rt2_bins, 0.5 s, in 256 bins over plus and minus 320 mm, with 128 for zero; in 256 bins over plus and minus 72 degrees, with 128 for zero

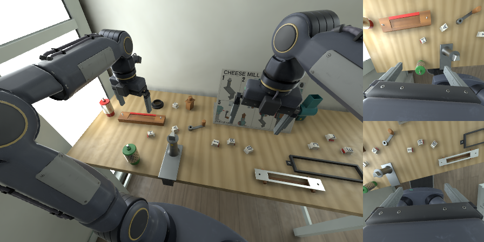R 370 -69 1213, 0 0 -100, 0 -100 0, 110. L 382 343 1145, 0 0 -100, 0 -100 0, 110. Base. Camera 45 29 1521, 63 23 -74, 35 -94 0

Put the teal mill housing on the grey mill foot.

0 128 127 128 128 128 128 0 128 127 128 128 128 128 0 150 71 137
